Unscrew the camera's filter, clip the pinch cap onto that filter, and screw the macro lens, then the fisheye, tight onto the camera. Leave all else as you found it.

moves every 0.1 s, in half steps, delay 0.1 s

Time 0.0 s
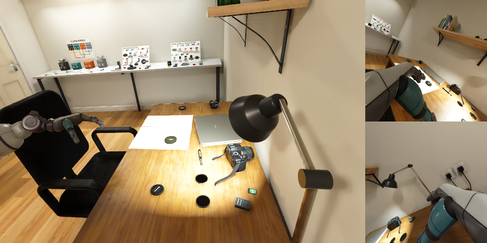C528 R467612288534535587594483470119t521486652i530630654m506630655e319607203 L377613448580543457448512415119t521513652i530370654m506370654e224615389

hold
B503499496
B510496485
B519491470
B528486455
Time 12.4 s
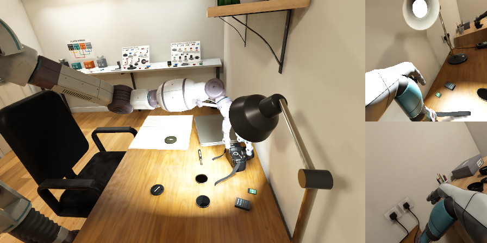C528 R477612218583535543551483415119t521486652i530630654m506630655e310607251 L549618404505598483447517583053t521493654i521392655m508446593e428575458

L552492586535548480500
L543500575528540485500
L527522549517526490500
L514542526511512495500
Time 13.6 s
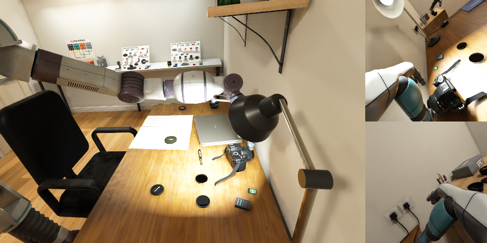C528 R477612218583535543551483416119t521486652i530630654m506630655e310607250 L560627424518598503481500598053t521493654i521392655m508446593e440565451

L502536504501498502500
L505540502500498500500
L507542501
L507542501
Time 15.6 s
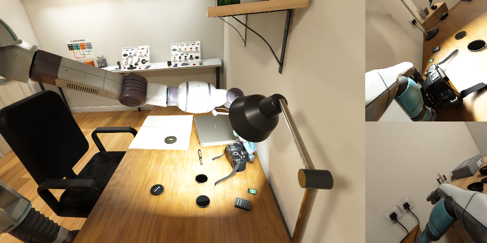C528 R477612218583535543551483416119t521486652i530630654m506630655e310607250 L562643425517598504479500598046t521489654i521399655m508446593e444566442

Lt500496500i500505500
Lt500496500i500505500
Lt500496500i500499500
Lt500498500i500503500
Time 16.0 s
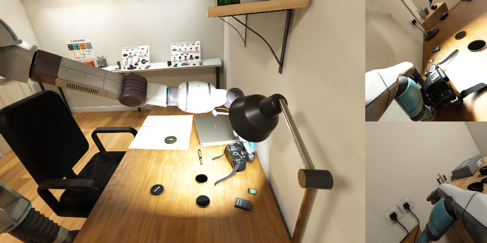C528 R477612218583535543551483416119t521486652i530630654m506630655e310607250 L562643425517598503479500598040t521485654i521402655m508446593e444566442

Lt500491499i501511499m500500497
Lt501484498i502519497m500501496
Lt501482498i503520497m500500496
Lt501480498i503521497m501500496
L501500502m501500496
Lt501480497m500500496
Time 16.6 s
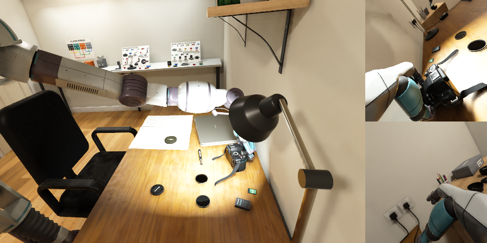C528 R477612218583535543551483415119t521486652i530630654m506630655e310607250 L562643425517598503479500598038t521483653i522404655m509446587e444566442

L498496501m500500496
L496492500
L493486499m500500496
L488482497
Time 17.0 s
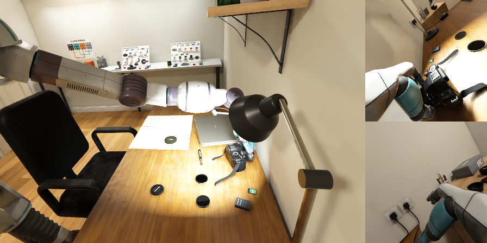C528 R478612218583535543551484416119t521486652i530630654m506630655e310607250 L562643425517598504478500598038t522483653i522404655m509446582e442567444

L480484500
L474486501m500498498
L469484499e464518543
L469476499501500497500e462516546
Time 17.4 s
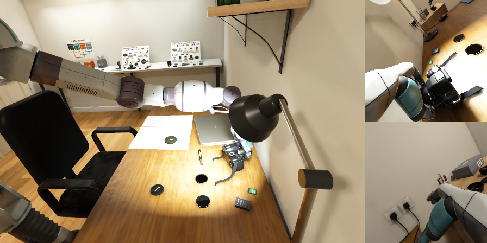C528 R477612218583535543551484416119t521486652i530630654m506630655e310607250 L558640425518598504478500598039t522483653i522404655m509444579e436571451

L468470497500500496500e459516545
L466464493499502494500e458516543
L461466491501502493500e455516545
L458470490500500491500e450518545
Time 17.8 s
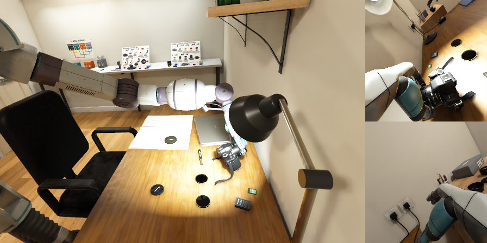C528 R477612218583535543551483416119t521486652i530630654m506630655e310607250 L551634424522598505479500598039t522483653i522404655m509444578e427574460

L456474491501500488500
L454480490503500488500
L454486490502500486500
L454490490502500486500
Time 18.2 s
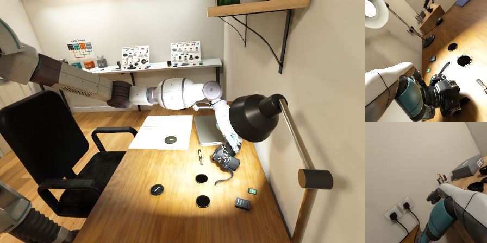C528 R477612218583535543551483416119t521486652i530630654m506630655e310607250 L543630422530595507479499598039t522483653i522405655m509444578e414579469

L456494491502500486500
L460496490501502484500
L465498492500502487500
L471500494501500488500
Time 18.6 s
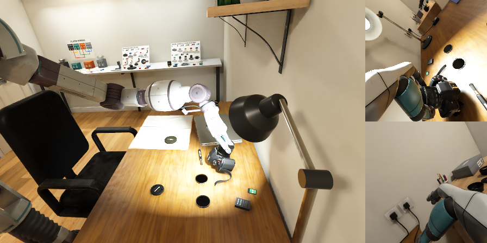C528 R477612218583535543551483416119t521486652i530630654m506630655e310607250 L535629420541591509479500598039t522483653i522405655m509444578e403582475

L476502496501500488500
L480502494502500490500
L483502497501500493500
L488498497500500496500
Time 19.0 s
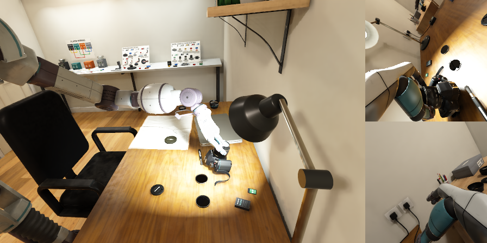C528 R477612218583535543551483416119t521486652i530630654m506630655e310607250 L531630419547587511479500598039t522483653i522405655m509444578e397584477

hold
hold
hold
L497496499
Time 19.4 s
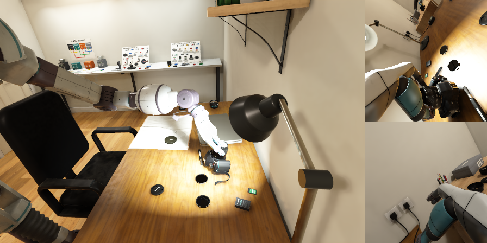C528 R477612218583535543551483416119t521486652i530630654m506630655e310607250 L530630419549587511479500598039t522483653i522405655m509444578e396584478

hold
L497502499
L500506500
L499510498
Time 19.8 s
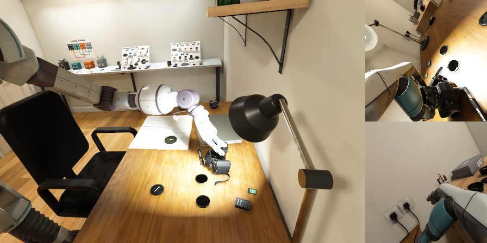C528 R477612218583535543551483416119t521486652i530630654m506630655e310607250 L530630419549587511479500598039t521483653i522405655m509444578e396584478

L499494498
hold
hold
hold
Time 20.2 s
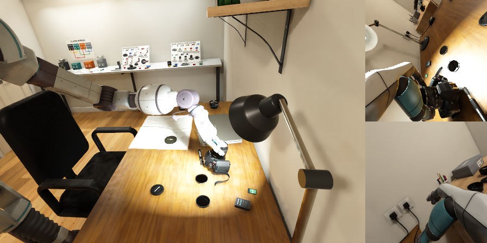C528 R478612218583535543551483416119t521486652i530630654m506630655e310607250 L530630419549587511479500598039t521484653i522405655m509444578e396584478

hold
hold
L500500500t501490499i501510499
Lt499500500i500501500
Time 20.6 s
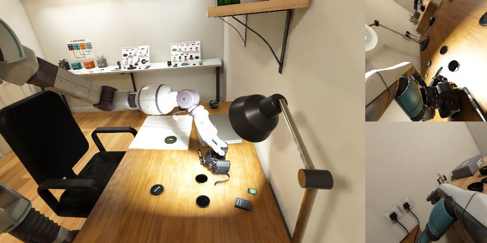C528 R477612218583535543551483416119t521486652i530630654m506630655e310607250 L530630419549587511479500598039t522484653i522405655m509444578e396584478

Lt500501500i500499500
hold
Lt500499500i500499500
Lt499500500i500499500
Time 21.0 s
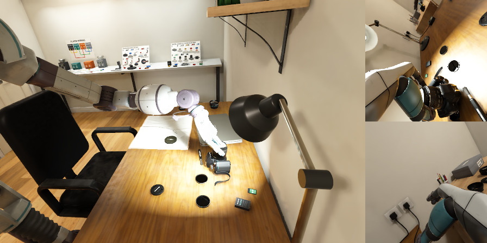C528 R477612218583535543551483416119t521486652i530630654m506630655e310607250 L530630419549587511479500598043t522486653i522403655m509444578e396584478

Lt500504500i500495500m500500501
Lt500505500i500491500m500501506
Lt500504500i500494500m500500507
Lt499500500m500500507
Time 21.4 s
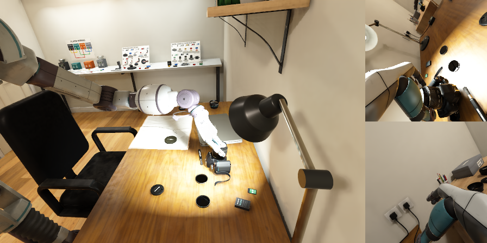C528 R477612218583535543551483416119t521486652i530630654m506630655e310607250 L530630419549587511479500598050t522491653i522395655m509444584e396584478

Lt500498500m500500507
Li499500500m500501506
Lm500501505
L500498500t500499500
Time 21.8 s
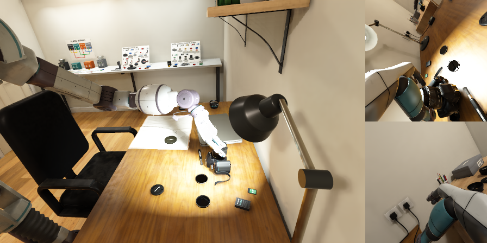C528 R477612218583535543551483416119t521486652i530630654m506630655e310607250 L530630419549587511479500598048t521489653i521395655m509445592e396584478

L503494501499500507500
L508488503496500520500
L513482505492500536500
L516478506490500551500
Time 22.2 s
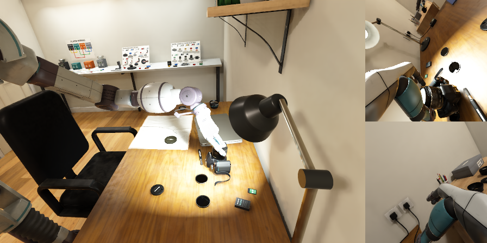C528 R477612218583535543551483415119t521486652i530630654m506630655e310607250 L530629419537593508479500598048t521489653i521395655m509445593e403582476

L518474505489500558500
L520474504487500559500
L515478504488500551500
L512482503492500541500
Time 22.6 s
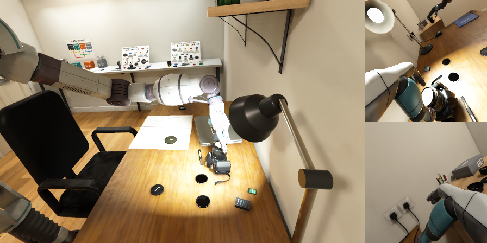C528 R477612218583535543551483415119t521486652i530630654m506630655e310607251 L532624420500600499479501598048t521489653i521395655m509445593e422573467

L508488503495500528500
hold
hold
hold
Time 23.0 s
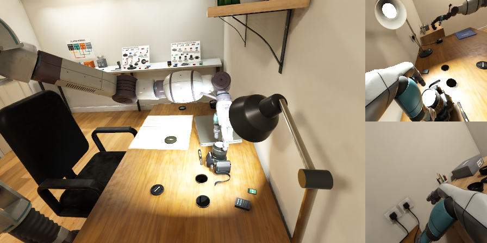C528 R477612218583535543551484415119t521486652i530630654m506630655e310607250 L532623420488599497479501598048t521489653i521395655m509445593e428570463

hold
L500500500500518500500t500498500i500503500
L497502499497540499500t500495500i501504500
L499502498495564498500t500499500i501500500
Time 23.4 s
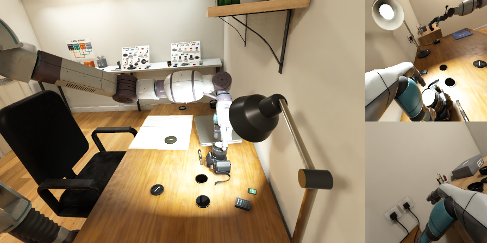C528 R477612218583535543551483416119t521486652i530630654m506630655e310607250 L532622420488599497487501599046t521488653i521397655m509445593e429569462

L500506500491580500500t500498500i500502500
L502504499491578500500t500501500i499500500
L501502497494562501500
L499500498498536501500i500499500
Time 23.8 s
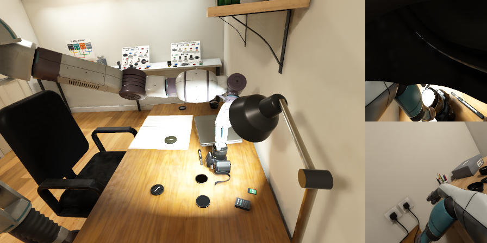C528 R478612217583535543551484415119t521486652i530630654m506630655e310607251 L532624420488599497541508591044t521486653i521398655m509445593e445559447

hold
hold
L499502503
hold
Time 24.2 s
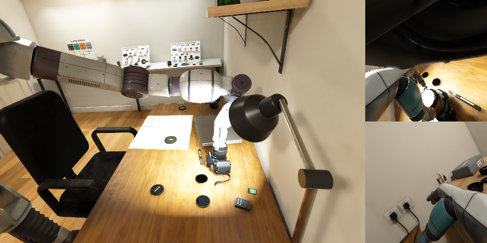C528 R477612218583535543551483416119t521486652i530630654m506630655e310607250 L532623420488599498546508588044t521486653i521398655m509445593e447558445

hold
hold
L500502500
hold
hold
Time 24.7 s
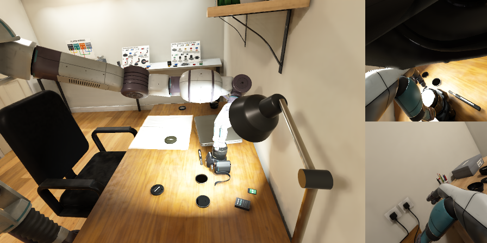C528 R477612218583535543551483416119t521486652i530630654m506630655e310607250 L532624420488599498546508588044t521486653i521398655m509445593e447558444

hold
L502500499t500498500i500501500
L502502499500498500500t500495500i500505500
L502502499500496500500t500491500i500508500
L500502500500496500500t500490500i501510500
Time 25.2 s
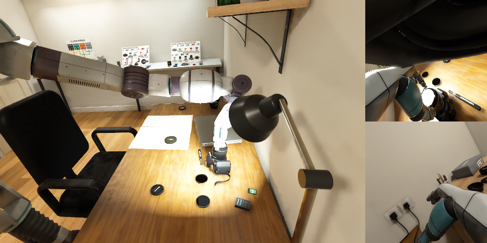C528 R477612218583535543551483416119t521486652i530630654m506630655e310607250 L532624420488599498546508589042t522485653i521399655m509445593e447558444

L500500500500496500500t500497500i500503500
L500500500500496500500t500502500i500501500
L500502500500496500500t500498499i500505499m500500499
L500502500500496500500t500493499i501509499m500500496
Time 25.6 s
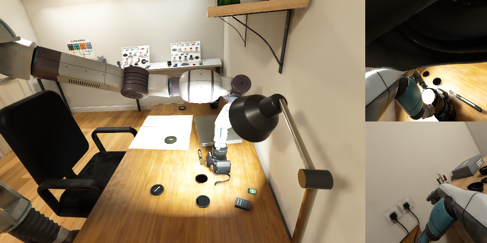C528 R477612218583535543551483416119t521486652i530630654m506630655e310607250 L532624420488599497543508590033t522479653i522406655m509445593e446559445

L500504500500492500500t500490499i501511499
L500504500503486501500i501510499m500500496
L499506503504474500500t501489499i502511498m500500496
L501506502504466500500m500500496e466522542
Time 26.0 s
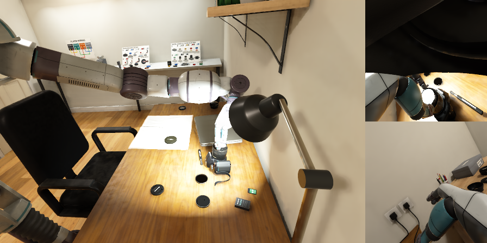C528 R477612218583535543551483416119t521486652i530630654m506630655e310607250 L532624420487599498536507593030t520477653i522409655m509445588e444561448

L499506503504460500500m500500496
L500506500504460500500t504489499m500500496
L500506500503460501500
L499506498502464499500t505489499i500509499m500500496
